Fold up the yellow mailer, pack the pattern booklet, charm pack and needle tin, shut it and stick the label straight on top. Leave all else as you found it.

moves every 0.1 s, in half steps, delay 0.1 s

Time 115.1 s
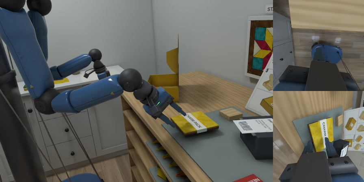C519 R531593420565574515573433516044e416563428 L449604551517599503518500402000e362562532

R520518505
R518506505
R512500503
hold
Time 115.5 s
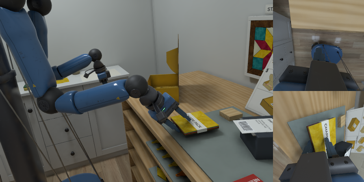C519 R535597421565574515572433516045e419563427 L449604551517599503518500402000e362562532

hold
R498500500500500500460
R498500500500500500460
R500500500500500500460
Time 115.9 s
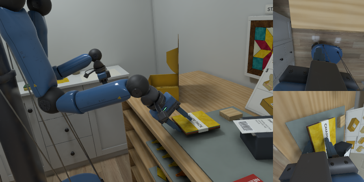C519 R535597421565574515572433516044e419563428 L449604551517599503518500402000e362562532

hold
R500498500500500500464
hold
hold
